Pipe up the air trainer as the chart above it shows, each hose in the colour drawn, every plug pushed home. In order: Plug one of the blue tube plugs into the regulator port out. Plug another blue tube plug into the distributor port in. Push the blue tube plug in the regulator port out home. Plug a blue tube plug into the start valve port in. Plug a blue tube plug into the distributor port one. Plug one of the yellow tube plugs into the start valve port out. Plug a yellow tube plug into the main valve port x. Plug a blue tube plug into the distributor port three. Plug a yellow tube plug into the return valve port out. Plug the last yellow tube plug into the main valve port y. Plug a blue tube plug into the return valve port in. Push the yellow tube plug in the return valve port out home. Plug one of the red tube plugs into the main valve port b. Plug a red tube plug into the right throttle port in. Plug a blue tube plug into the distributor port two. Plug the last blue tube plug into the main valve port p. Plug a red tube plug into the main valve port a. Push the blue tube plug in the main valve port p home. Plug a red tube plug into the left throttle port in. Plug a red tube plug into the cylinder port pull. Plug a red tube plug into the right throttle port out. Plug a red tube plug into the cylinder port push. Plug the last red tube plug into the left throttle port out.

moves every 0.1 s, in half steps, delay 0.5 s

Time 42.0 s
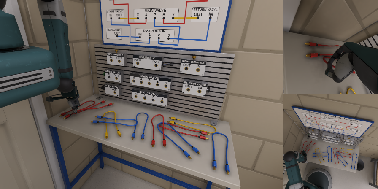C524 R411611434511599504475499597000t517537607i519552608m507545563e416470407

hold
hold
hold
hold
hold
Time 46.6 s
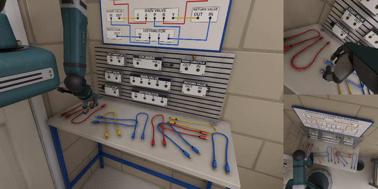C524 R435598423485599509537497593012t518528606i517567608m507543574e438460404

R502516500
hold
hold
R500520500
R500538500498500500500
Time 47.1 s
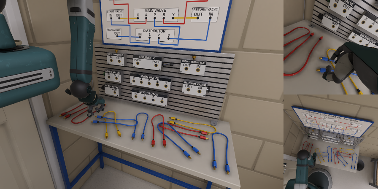C524 R441605423478596515553499585012t518528606i517567608m507543574e444469405

R500542500
R500534500
R500526498
R500518500
R502510500
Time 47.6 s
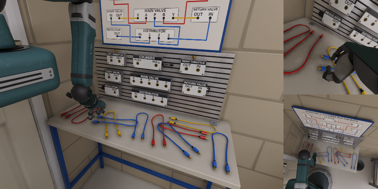C524 R441610423478597514553499585012t518528606i517567608m507543574e444475406

hold
hold
Rt500505500i501495500
hold
Ri501495500
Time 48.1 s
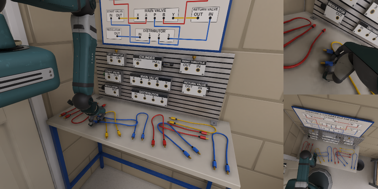C524 R441617423478597514553500585012t518528606i517567608m507543574e444481407

Ri500495500
Rt500497499i500499499
Rt500505497i501493496m500500499
Rt501513493i503487492m500500497
Rt502519490i504482489
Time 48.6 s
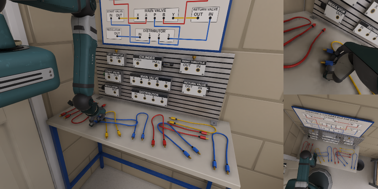C524 R441617423478597514553500585007t518531606i518563608m507543574e444481407

Rt502516492i503486492m500500497
Rt503518491i503484492m500500497
Rm500500497
Rt502517490m500500497
Rt502517489m500500497
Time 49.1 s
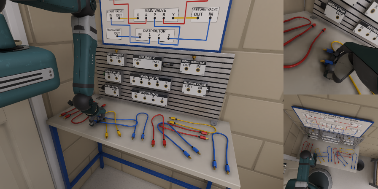C524 R441617423478597514553500585001t518534605i519557605m507543572e444481407

hold
R500484500m500500497
R500462500500502502500
R500438502499508506500
R500420502498512509500m500501498
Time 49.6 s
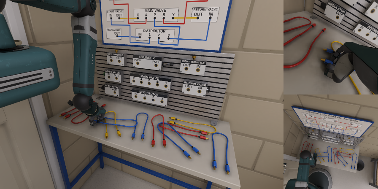C524 R441617423478597514553500585000t518535606i519557606m507543567e444481407

R502408512499508506500
R506402521501504504500
R507402527
R507402527
R507402527498500500500
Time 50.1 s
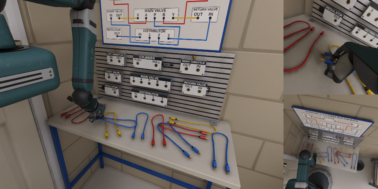C524 R441608423476596514556502583000t518535606i519557606m507544564e444469405

R508402529
R508400529
R508400529
R508400529500502500500
R510402529
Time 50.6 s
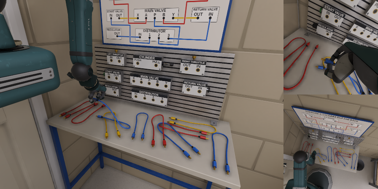C524 R442585428474595515559503581000t518535606i519557606m507545563e443447398

R510402529
R508402529500500500500
R507402527
R508400529
R508400529
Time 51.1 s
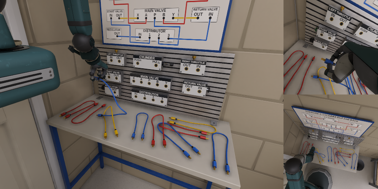C524 R444559435474595515559503581000t518535606i519557606m507545563e439423382

R507404527
R506434519
R504472509
hold
hold
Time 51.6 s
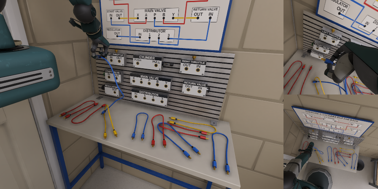C524 R447531443474595515560503580000t518536605i519557607m507545563e434407360

hold
hold
hold
hold
hold
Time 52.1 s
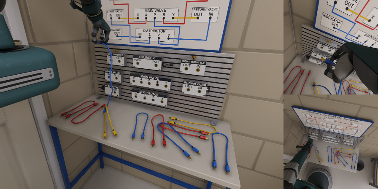C524 R448520447474595515560504580000t518536605i519557607m507545563e433405355

hold
hold
R505494497500502500500
R531470482499512504500
R555448467500524508500
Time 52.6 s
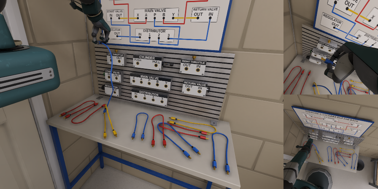C524 R448520447474595515560504580000t518536605i519557607m507545563e433405355

R553454471500530512500t502517488m500501500
R533482489499530516500
R500528522498528523500
R473564546497524525500
R460582553497522525500
